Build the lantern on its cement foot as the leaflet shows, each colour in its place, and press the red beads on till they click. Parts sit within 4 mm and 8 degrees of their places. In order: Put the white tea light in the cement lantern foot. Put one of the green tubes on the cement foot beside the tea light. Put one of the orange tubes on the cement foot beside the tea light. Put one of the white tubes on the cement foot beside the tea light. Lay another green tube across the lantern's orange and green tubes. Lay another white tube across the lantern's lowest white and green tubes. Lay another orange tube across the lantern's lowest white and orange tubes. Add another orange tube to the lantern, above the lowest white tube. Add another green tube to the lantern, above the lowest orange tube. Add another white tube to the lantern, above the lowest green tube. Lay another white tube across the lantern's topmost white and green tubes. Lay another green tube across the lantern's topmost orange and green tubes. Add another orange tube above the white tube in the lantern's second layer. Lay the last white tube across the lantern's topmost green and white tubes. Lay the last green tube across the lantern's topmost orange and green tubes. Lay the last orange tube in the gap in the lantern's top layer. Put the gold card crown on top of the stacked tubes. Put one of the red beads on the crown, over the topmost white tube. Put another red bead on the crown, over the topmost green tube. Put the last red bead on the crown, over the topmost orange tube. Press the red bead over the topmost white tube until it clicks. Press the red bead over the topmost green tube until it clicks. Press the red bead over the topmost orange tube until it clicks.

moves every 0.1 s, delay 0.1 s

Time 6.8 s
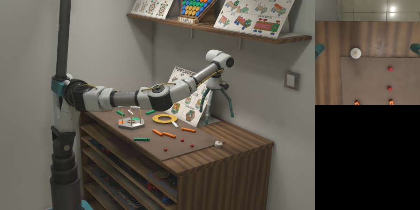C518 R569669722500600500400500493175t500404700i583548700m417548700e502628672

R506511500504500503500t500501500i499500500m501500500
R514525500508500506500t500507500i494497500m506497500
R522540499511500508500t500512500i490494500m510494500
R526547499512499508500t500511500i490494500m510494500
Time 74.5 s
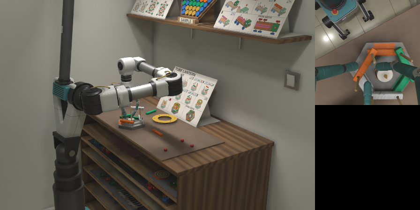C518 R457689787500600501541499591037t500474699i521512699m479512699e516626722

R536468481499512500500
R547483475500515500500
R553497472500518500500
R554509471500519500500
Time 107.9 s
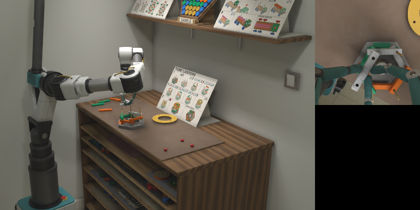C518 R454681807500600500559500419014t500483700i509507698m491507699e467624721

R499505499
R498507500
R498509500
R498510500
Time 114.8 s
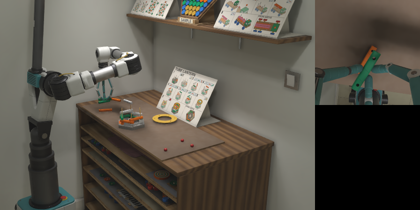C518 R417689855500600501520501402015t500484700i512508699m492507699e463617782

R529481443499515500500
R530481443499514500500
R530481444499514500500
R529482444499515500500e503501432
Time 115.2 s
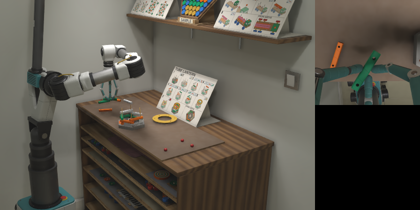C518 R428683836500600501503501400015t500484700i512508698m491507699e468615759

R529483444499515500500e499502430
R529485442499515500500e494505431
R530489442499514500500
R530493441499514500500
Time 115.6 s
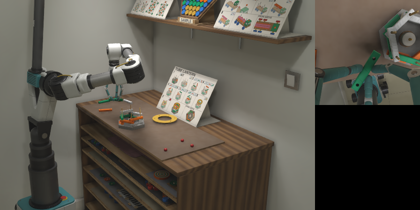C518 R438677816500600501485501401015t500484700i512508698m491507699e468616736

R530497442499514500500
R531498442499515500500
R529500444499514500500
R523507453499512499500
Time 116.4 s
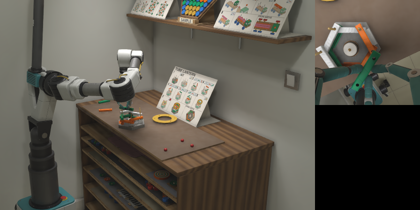C518 R455680785500600501460500409015t500484700i512508699m491507699e458627699

R498499501499500500500
hold
hold
R498500501
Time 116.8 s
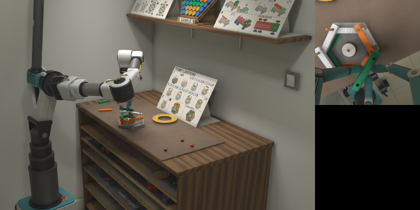C518 R455681785500600500459500409015t500484700i513508699m491507699e458628699

R498502501
R498505501
R499507501
R499509501
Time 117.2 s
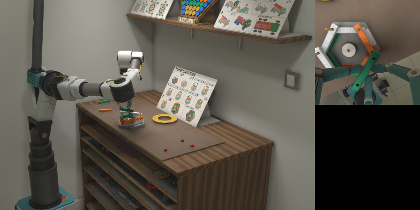C518 R455682785500600499459499409015t500484700i513508699m492507699e458628699

R498510501
R498515500
R498520500
R499520500
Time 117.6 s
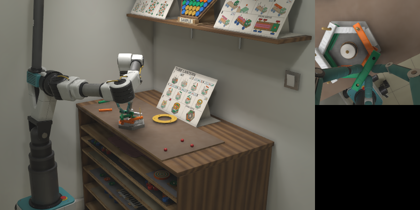C518 R455687785500600499459499409015t500484700i513508699m492507699e458629699

R499516500
R499509500
hold
hold
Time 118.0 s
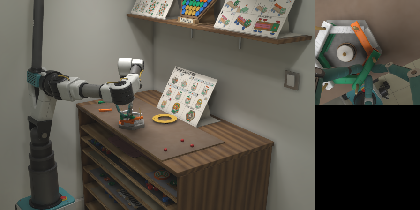C518 R455692785500600499459499409015t500484700i513508699m492507699e458631698

hold
R498500500t500506498i500497500m500496500
Rt500502499i500499500m500499500
Rt500499500i501500500m499500500
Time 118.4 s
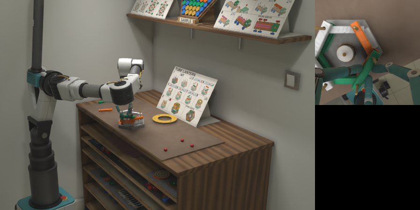C518 R455692785500600500459500409015t500484700i512508699m491507699e458631698

Rt500499500i502501500m499500500
Rt500498500m498501500
R499497501t500498500i503501500m497501500
R499485501t500495500i505503500m493503500
R498471502t500493499i508504500m489504500
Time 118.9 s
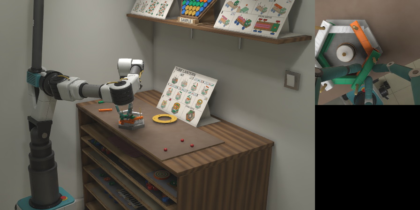C518 R455692785500600500459500409022t500480700i515509699m489509699e458631698

R495457507500498500500i505503500
R490453516500496500500t500498500
R482464531500492500500i501500500
R474480546500489500500
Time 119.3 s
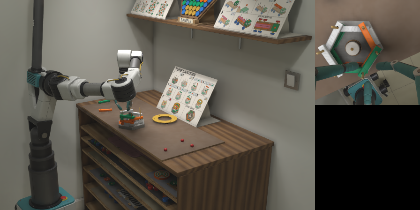C518 R454679788500600500462500408038t500474699i521513699m479513699e459628701

R469493555500487500500m499500500
R467499558500487500500
R467503558500487500500
R467506558500487500500
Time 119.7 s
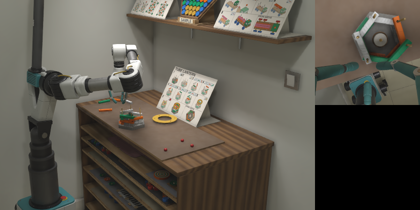C518 R444676806500600499476499403038t500474700i522513699m478513699e466622720

R468512557501486500500e505478558
R468517556501486500500e501481557
R469520554501486500500e499488556
R469522554501486500500e499500558
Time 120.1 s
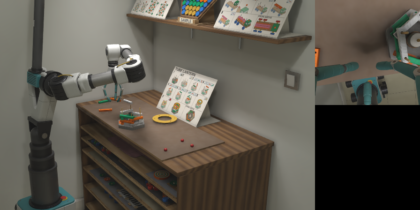C518 R433681825500600499492499400038t500474700i522513699m478513699e469616743

R470523554501487500500
R469524554501487500500
R470525553501487500500
R471527551501487500500
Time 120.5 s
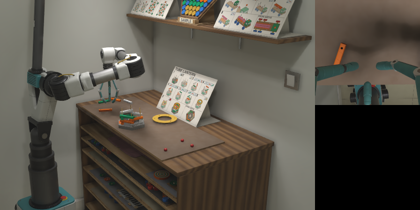C518 R424689844500600499507499400038t500474700i522513699m478513699e468616765

R477530540501489500500
R483530528501493500500
R491523514501496500500
hold
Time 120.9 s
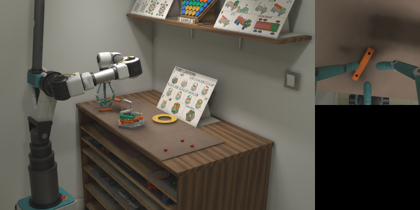C518 R416699857500600499519499402038t500474700i522513699m478513699e464621782

hold
hold
hold
R499505500t500505500i496498501m504498501
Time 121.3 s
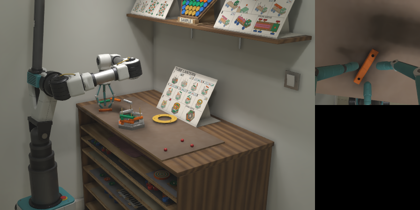C518 R416701858500600500520500402038t500474700i522513699m478513699e464623783

R498512500
R498516500t500506500i496498500m504498500
R498516500t500505500i495497500m505497500e501506500
R498512500t500505500i495497500m505497500
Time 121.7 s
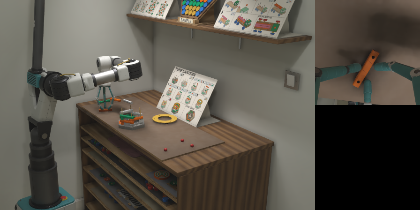C518 R416705858500600500520500402027t500481700i518510700m482510700e464625783

R499507500t500505500i495497500m505497500
R499503500t500501500i499499500m505497500
Rm505496499
Rm505496499
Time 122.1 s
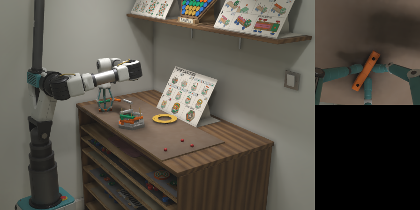C518 R416708858500600500520500402019t500483700i514508700m488508700e464625784

Rm505496499
Rm505496499
R499497500m505496499
R499484499500499500500m505496499
R501470497500497500500t500506498i494497498m505495498
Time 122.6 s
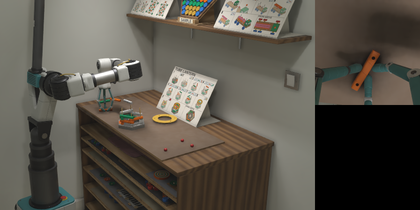C518 R416708857500600500520500402017t500482700i514508700m492507700e464626784

R509462489500491500500t500508498i492496498m506495497
R519464480500485500500i494496498
R527470473500480500500i498497499m505494497
R530474469500478500500i500497499m502494498
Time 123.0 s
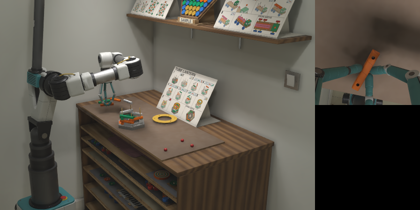C518 R420696853500600500531500405011t500483700i508507699m495507699e465621779

R530477469499477499500
R530477469499476499500i500497499m501493499
R530479469499476500500
R530478469499476500500e505498456
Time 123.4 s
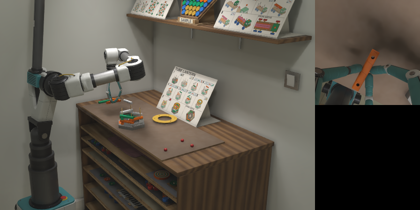C518 R431689843500600500556500417012t500483700i509506698m495506699e469620765

R530478469500476500500
R530478469499476500500
R530480469499476500500
R531482469499477499500t500507497i501497500m500493498
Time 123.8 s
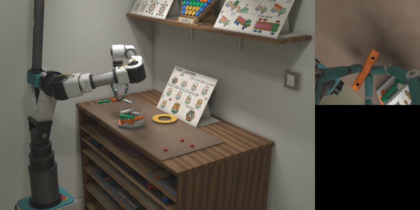C518 R442681832500600500577500436012t500483700i509506698m495506699e470619750

R531485468500477499500
R532488467500476499500
R533492466499476500500
R533495466499476500500e495506463
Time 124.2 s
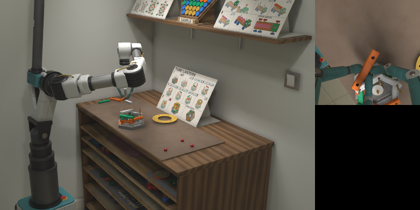C518 R453677821500600501591500459012t500482699i509506698m494506698e470621737

R533497466499476500500
R533498466500476500500
R533499466500476500500
R533500467499477499500
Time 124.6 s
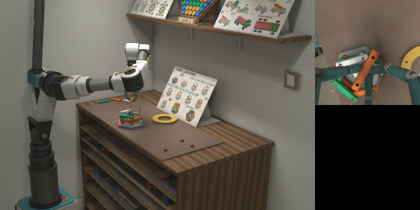C518 R465676810500600500599500486012t500482699i509506698m494506698e468623725

R528507472499481499500
R521514478499485499500
R512514487500491500500
hold
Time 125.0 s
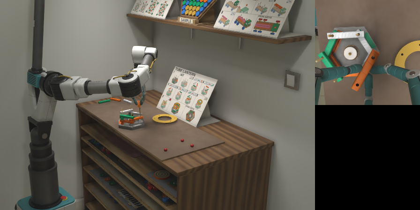C518 R475679800500600500600500508012t500482699i509506698m494506698e466627716

hold
hold
hold
R498500499500501499500
R499502499500502499500
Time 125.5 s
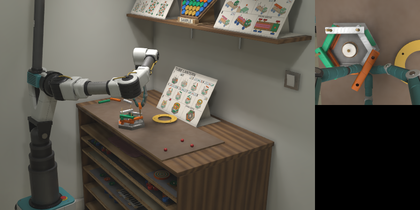C518 R475681800500600500599500510012t500482699i509506698m494506698e465628714

R499504499
R499507499
R498509500
R498511500
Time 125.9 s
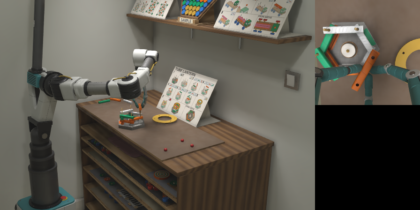C518 R476683799500600500600500508012t500482699i509506698m494506698e465629713

R498515500
R499520500
R499520500
R499516500
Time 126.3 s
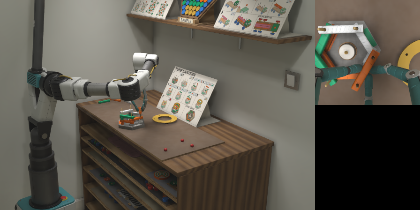C518 R476689799500600500600500508012t500482699i509506698m494506698e465631713

R498509500
hold
hold
hold
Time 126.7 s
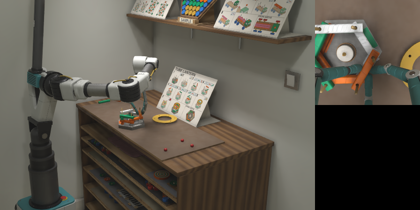C518 R476692799501600500600499508012t500482699i509506698m494506698e465632712

R499499500t500506499m501496500
R499500500t500502500i500499500m500498500
Rt500499500i501500500m499500500e499498498
Ri501501500m499501500
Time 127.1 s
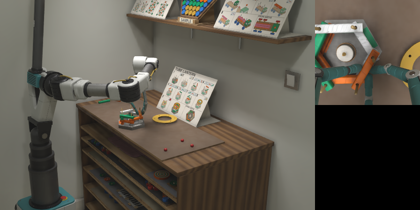C518 R476692799500600500600500508013t500482700i509506698m494506699e465632712

Rt500498500i502501500m498501500
R498497501t500498500i503501500m497501500
R498485501t500495500i507503500m493503500
R498470502t500493500i510505501m487505501
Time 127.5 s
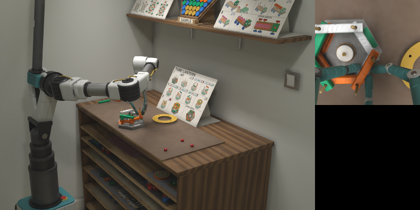C518 R476692799500600500600500508019t500479700i512508698m492508699e465632712

R497457508500499500500t500496500
R494453518500497500500t500500499i505502501m493502500
R490464536500494500500t500501500m497501500
R486480551499491500500e512485549
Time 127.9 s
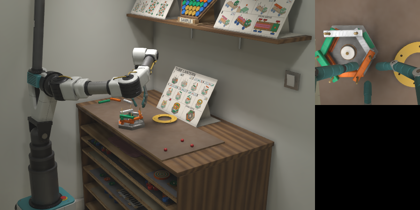C518 R475679803500600500599500510037t500475699i521512699m479512699e466628715

R483494562499489500500e512489557
R482501565500488500500e509490558
R482505565500489500500e507497558
R482508564501489500500e504499558
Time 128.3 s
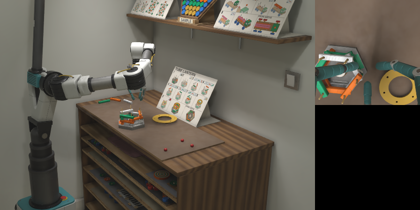C518 R470677823500600499597500523037t500474700i521512700m479513700e470623734

R483512564500489500500e501501559
R483513564501488499500
R482514563501488499500
R482515563501488499500
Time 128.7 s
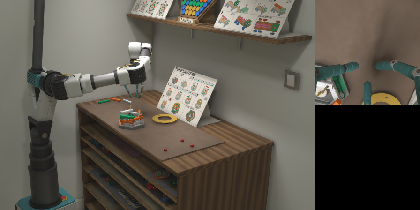C518 R464681844500600499593500535037t500474700i521512700m479513700e470622755

R483515563501489500500
R483514563501489500500
R483514563501489500500
R483514563501489499500
